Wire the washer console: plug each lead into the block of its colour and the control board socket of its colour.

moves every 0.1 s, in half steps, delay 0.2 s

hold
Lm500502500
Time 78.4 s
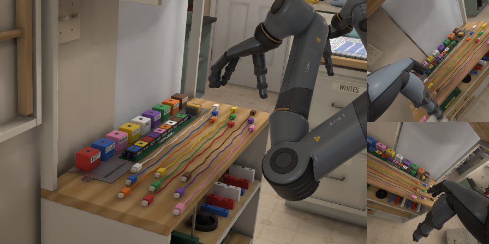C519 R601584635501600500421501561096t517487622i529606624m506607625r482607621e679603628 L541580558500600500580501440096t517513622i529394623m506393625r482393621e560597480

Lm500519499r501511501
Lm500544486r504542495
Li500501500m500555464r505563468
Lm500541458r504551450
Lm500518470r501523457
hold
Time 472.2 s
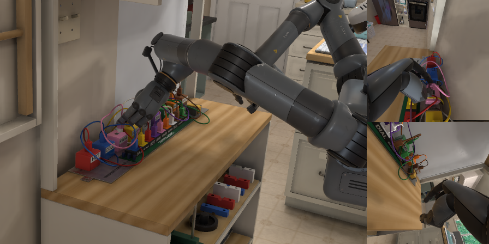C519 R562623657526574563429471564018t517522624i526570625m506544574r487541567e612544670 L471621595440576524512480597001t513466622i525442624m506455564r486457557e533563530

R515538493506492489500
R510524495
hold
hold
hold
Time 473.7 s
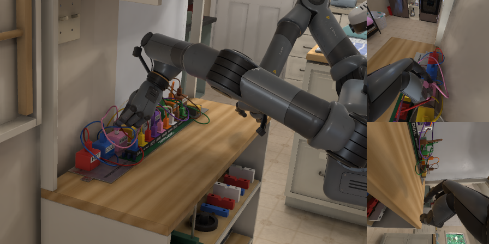C519 R566631654529564571419476554018t517522624i526570625m506544574r487541567e600545665 L468623598440577521497471596001t513466622i525442624m506455564r486457557e533567535

L499508496507496498500
L500510500502496501500
L498510506497498501500
L497510503501498498500
L498508499508498496500
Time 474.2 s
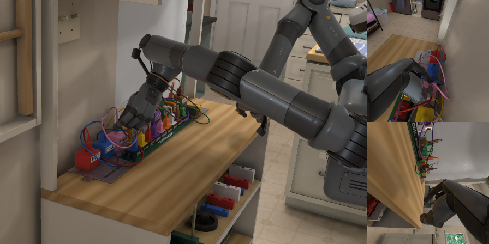C519 R566631654529564571419476554018t517522624i526570625m506544574r487541567e600545665 L468624597439577521494469595001t513466622i525442624m506455564r486457557e532568535

L499506497505500498500
L500502500498502499500
L501502503
hold
hold
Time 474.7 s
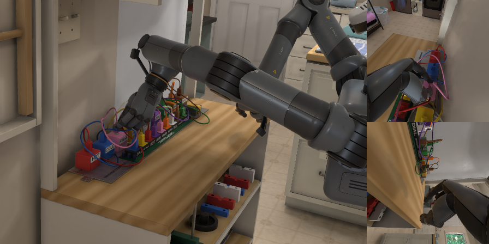C519 R566631655529564571419476554018t517522624i526570625m506544574r487541567e600545665 L468624597440577522493468594001t513466622i525442624m506455564r486457557e532569535

hold
L500502500t506483495i499517493
L500500500t505492498i500508497m500501505r500502504
L500500500496508501500t504502501i500498500m500500506r500503507
L500498500492514504500t504505501i501494501m500502508r500501506
L501490498490520505500t503505501m500500509r500500506
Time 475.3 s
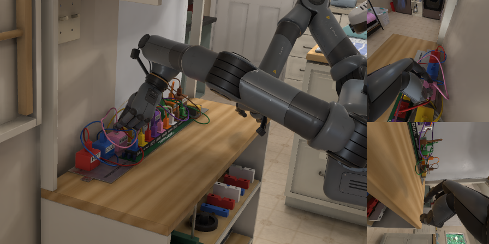C519 R566631655529564571419476554018t517522624i526570625m506544574r487541567e600545665 L468624597440577522493468594001t513466623i525442624m506456565r487458558e532569535

L501484498488522504500t502504500i500496500m500499508r500500504
L501484498488520504500t500502500i500499500
L501486498490518505500m500499500
L500490500t500499500m500500498
Lt500499500
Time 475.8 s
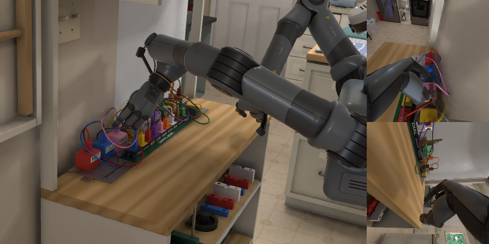C519 R566631655529564571419476554018t517522624i526570625m506544574r487541567e600545665 L468622597441577525512478597010t517472624i525435625m506456577r487460566e533564531

hold
hold
L501500498t500495500i500506500
hold
L501502498t500495500i500506500
Lt500496500i500504500
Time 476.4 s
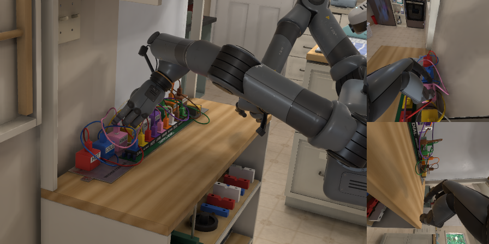C519 R565631655529564571419476554018t517522624i526570625m506544574r487541567e600545665 L468621597441577526515479597005t517469624i525438625m506456575r487460567e533564531

Lt500497499i500505498
Lt501489496i499512495m500501497r500500498
Lt500499499i500503499m500501500r500501500
Lt500496499i500504499m500500499r500500499
Lm500500499r500500499
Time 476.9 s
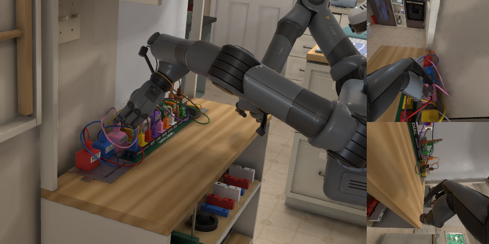C519 R565631655529564571419476554018t517522624i526570625m506544574r487541567e600545665 L468621597441577526515479597000t517462623i524447623m506456575r487460566e533564531

Lm500500497r500499498
hold
Lr500500498
L500502500m500500499
L500504500r500500499
L500506500m500500499
L500508500498502499500
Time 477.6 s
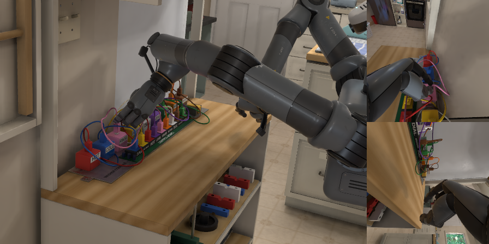C519 R566631655529564571419476554018t517522624i526570625m506544574r487541567e600545665 L468621597441577526515479597000t517462622i524447624m506456571r487460563e533564531

L499514502
L497520501r500500499
L495524502
L496526501m500500499
L494526498
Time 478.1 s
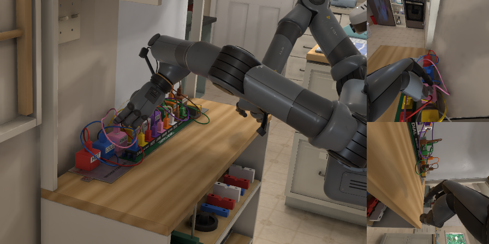C519 R566631654529564571420476554018t517522624i526570625m506544574r487541567e600545665 L468622597441576526516480597000t517462623i524448623m506457570r487459562e533565531

L494528498
L496528499
L500530500
hold
L499528504
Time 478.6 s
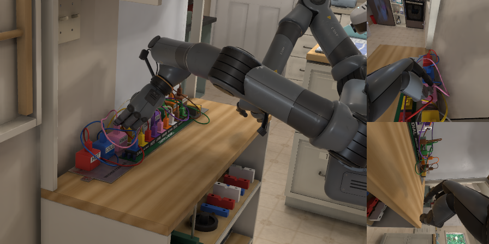C519 R566631654529564571420476554018t517522624i526570625m506544574r487541567e600545665 L468623597440576526516480597000t516463623i524450623m506457570r487460562e533565531

L498526506
L498514506499500496500
L497504503
L497502503
L497502501
Lm500500501
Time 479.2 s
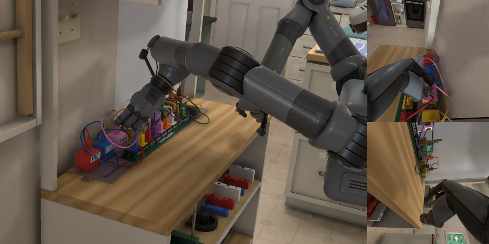C519 R566631654529564571419476554018t517522624i526570625m506544574r487541567e600545665 L468623597441577525515480597000t516463623i524449623m506457570r487460562e533565531

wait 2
L500512500
L500520500m500500499
L499524502
L499528504
L496530505
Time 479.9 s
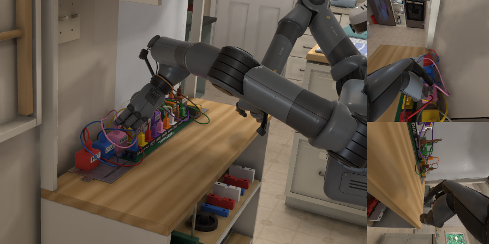C519 R566631654529564571420476554018t517522624i526570625m506544574r487541567e600545665 L468623597441576526515479597000t516462623i524449623m506457570r487460562e533565531

hold
L494530504
L495528502
L495516502
L497504503
L497502501
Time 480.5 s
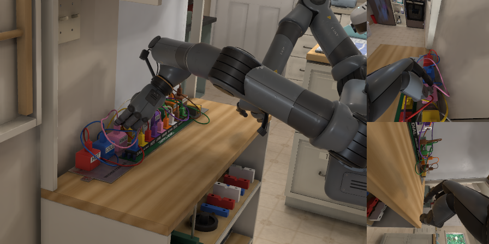C519 R566631654529564571420476554018t517522624i526570625m506544574r487541567e600545665 L469623597440576526515479597000t516463623i524449623m506457569r487460562e533565531

hold
Lm500500501
L499504502
R493500502 L498504499r500500501
R470492513 Lt501501500i500497501m500500501r500500502
R443482523 Lt501509501i501488502m500500503r500500503
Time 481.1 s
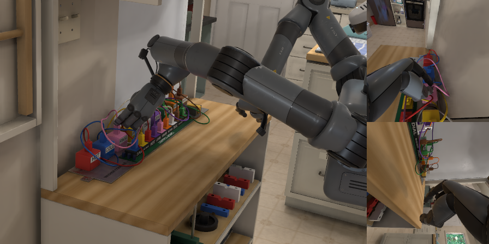C519 R566631655529564571420476554018t517522624i526570625m506544574r487541567e600545665 L468623597441577526515480597000t516462623i524449623m506457570r487460562e533565531

R421474532 L500502500t501514501i502482502m500500504r500500504
R413472537 L500500500t500514501r500500504
R425476533 L502496501t500508500
R445482523 L504490499r500500502
R470490513 L515482493
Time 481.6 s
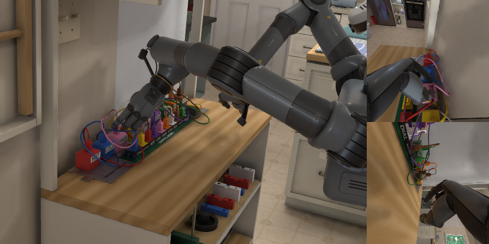C519 R548626662530564571420477555018t517522624i526570625m506544574r487541567e601545666 L468623597442577525515480597015t517476624i525432625m506457574r487460566e533565531

L530472487
L550462477r500500499
L570454469500502500500
L589458459500508500500
L603466453500514500500e526454426
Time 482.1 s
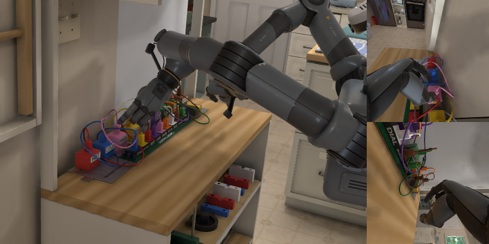C519 R542624664529564571419477554018t517522624i526570625m506544574r487541567e601545665 L477616593441577526516480597018t517478623i526430625m506457574r487460567e535558523

L611482454498520499500
L614498457499524497500
L607516465499526497500
R500500500 L595530476498526499500
L573534485498524499500
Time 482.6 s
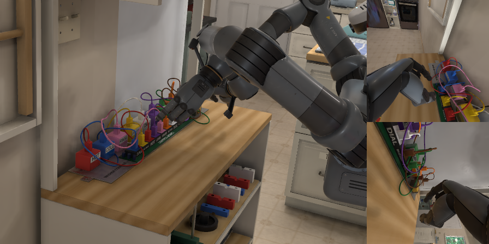C519 R542624664529564571419476554018t517522624i526570625m506544574r487541567e601545665 L502610583445576534530480593018t517478623i526430625m506457574r487460567e540550507

L547530493499518497500
L524518498
hold
L502502501500502500500
hold
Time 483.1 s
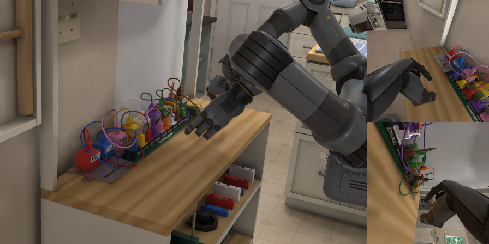C519 R542624664529564571419476554018t517522624i526570625m506544574r487541567e601545665 L519617580452577543546480587018t517478623i526430625m506457574r487460567e542550500

hold
hold
hold
hold
hold
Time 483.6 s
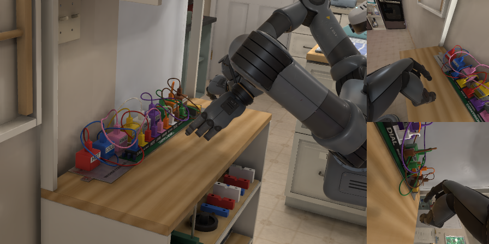C519 R542624664529564571419476554018t517522624i526570625m506544574r487541567e601545665 L519617580453577543547480586018t517478623i526430625m506457574r487460567e542550500

hold
hold
hold
hold
hold
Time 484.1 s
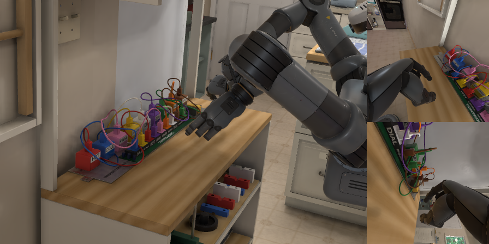C519 R542624664529564571419476554018t517522624i526570625m506544574r487541567e601545665 L519617580453577543547480586018t517478623i526430625m506457574r487460567e542550500

done
